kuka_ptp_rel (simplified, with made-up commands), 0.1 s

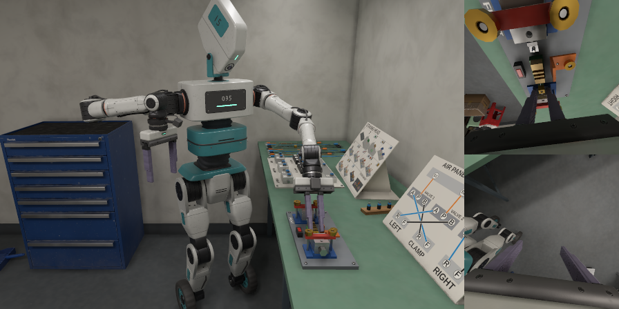R joints 92 83 -82 123 -84 98 15, 345 -369 209, 0 0 -100, 44 -90 0, 100. L joints 76 6 -90 42 -103 44 9, 725 19 66, 49 -30 -82, 50 86 -1, 24. Torso joints 394. Base. Camera 1406 -656 602, -84 45 -29, 48 88 -2

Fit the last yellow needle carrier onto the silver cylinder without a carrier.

R: PTP_REL {A1 0.03, A2 -0.09, A3 0.02, A4 0.04, A5 0.01, A6 0.06, A7 0.12}
L: PTP_REL {A1 1.36, A2 4.39, A3 -0.24, A4 6.63, A5 -0.57, A6 2.00, A7 3.75}
